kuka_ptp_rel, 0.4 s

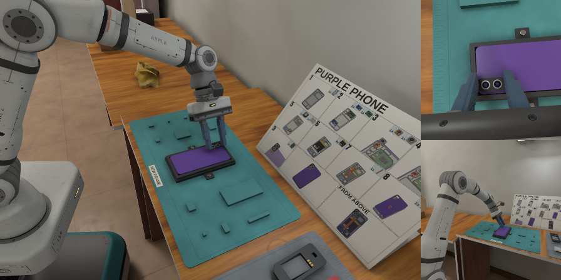R joints -22 24 92 -36 68 105, 612 90 36, 20 -50 -84, -93 -37 0, 34. Torso joints 280. Base. Camera 529 -441 513, 9 75 -66, 100 -7 6

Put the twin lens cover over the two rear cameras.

PTP_REL {A1 0.00, A2 0.09, A3 0.04, A4 -0.06, A5 -0.10, A6 0.11}
GRIP(39.2)
